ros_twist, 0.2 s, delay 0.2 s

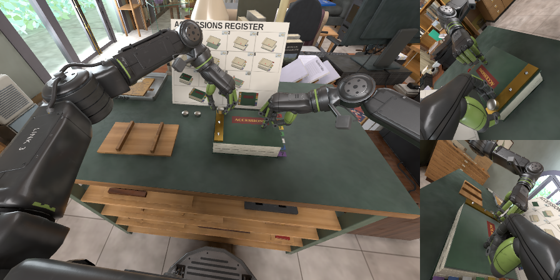R 495 -116 69, 7 35 -93, 20 91 36, 0, tips 21 44 80, 17 47 124, 6 44 75, -10 40 66, -20 34 61. L 547 30 82, 0 1 -100, 20 98 1, 27, tips 15 -26 124, 25 -66 126, 7 -68 126, -10 -43 56, -22 -42 51. Base. Head 7 49. Camera 99 9 432, 65 8 -75, 12 -99 0

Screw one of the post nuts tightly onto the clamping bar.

right_twist: {linear: {x: -0.002, y: 0.001, z: 0.001}, angular: {x: 0.00, y: 0.00, z: 0.00}}
right_gripper: {position: 0.000}
right_thumb: {thumb_x: 0.000, thumb_y: 0.000, thumb_z: 0.000}
right_index: {index_x: 0.000, index_y: 0.000, index_z: 0.000}
right_middle: {middle_x: 0.000, middle_y: 0.000, middle_z: 0.000}
right_ring: {ring_x: 0.000, ring_y: 0.000, ring_z: 0.000}
right_little: {little_x: 0.000, little_y: 0.000, little_z: 0.000}
left_twist: {linear: {x: -0.002, y: 0.001, z: -0.001}, angular: {x: 0.00, y: 0.01, z: 1.58}}
left_gripper: {position: 0.027}
left_thumb: {thumb_x: 0.000, thumb_y: 0.000, thumb_z: 0.000}
left_index: {index_x: 0.000, index_y: 0.000, index_z: 0.000}
left_middle: {middle_x: 0.000, middle_y: 0.000, middle_z: 0.000}
left_ring: {ring_x: 0.000, ring_y: 0.006, ring_z: 0.021}
left_little: {little_x: 0.002, little_y: 0.007, little_z: 0.008}
cmd_vel: {linear: {x: 0.000, y: 0.000}, angular: {z: 0.00}}
head: {pan: 0.00, tilt: 0.00}
